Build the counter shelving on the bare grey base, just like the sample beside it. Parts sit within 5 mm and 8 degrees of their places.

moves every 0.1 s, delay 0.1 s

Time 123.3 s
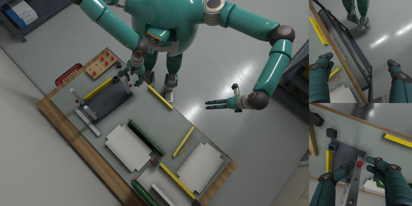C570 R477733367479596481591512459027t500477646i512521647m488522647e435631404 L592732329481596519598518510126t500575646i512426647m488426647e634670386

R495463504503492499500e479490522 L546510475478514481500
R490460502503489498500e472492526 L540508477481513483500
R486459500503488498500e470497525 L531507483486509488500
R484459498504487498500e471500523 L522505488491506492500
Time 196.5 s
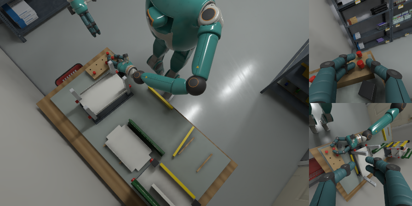C570 R437687403540580455535441427023t500479645i512520647m488520647e422637504 L444753409431527567571539558023t500521645i512480646m488481646e550708347

Lt500495500i500504500m500505500
Lt500495500i500504500m500505500
Li500504500m500504500
Lt500499500i500501500m500501500
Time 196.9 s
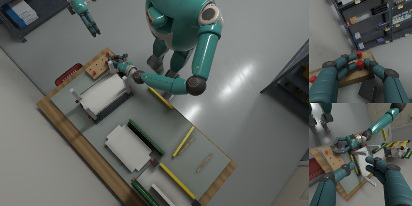C570 R437687403540580455535441427023t500479645i512520647m488520647e422637504 L444753409431527567571539558012t500515646i512485646m488486647e550708347

Lt500495498i500503499m500504498
Lt500491496i500506498m500507497
L500498500t500488495i500507497m500509496
L500494500m500510496
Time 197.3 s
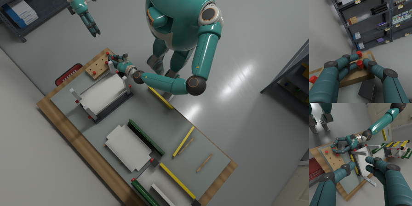C570 R437687403540580455535441427023t500479645i512520647m488520647e422637504 L444753409431527567571539558007t500512644i512490645m488486646e550708347

L500489500i500504498m500512495
L500480500
L502472499498501500500t500492497i500501500
L508467494489506503500t500493497m500513496
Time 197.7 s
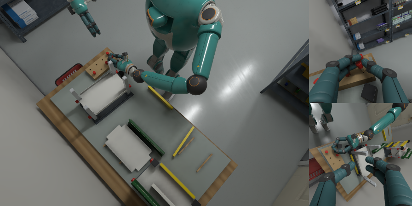C570 R437687403540580455535441427023t500479645i512520647m488520647e422637504 L444746409431528567571539558003t500510644i512494643m488485646e550701346

L516467488479512506500
L523471483472516508500
L528478480470517508500t500494498m500511496
L530483478470517508500t500495498i500499501m500510496
